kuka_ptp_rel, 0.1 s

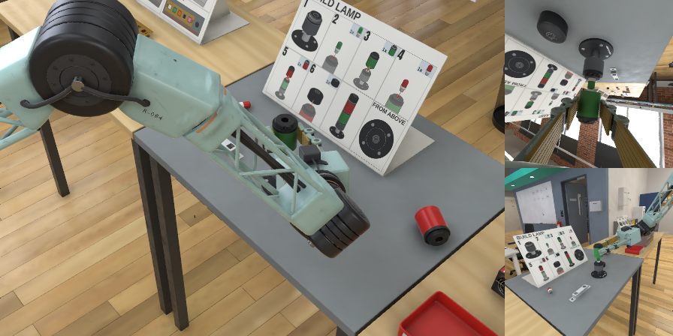R joints 53 56 84 73 84 -140, 801 -480 155, 66 70 -26, -73 69 0, 52. Torso joints 78. Base. Camera -48 -996 1009, 59 42 -69, 58 -81 0

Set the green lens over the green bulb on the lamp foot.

PTP_REL {A1 -0.04, A2 0.55, A3 -0.21, A4 0.05, A5 -0.13, A6 -0.30}
GRIP(44.4)
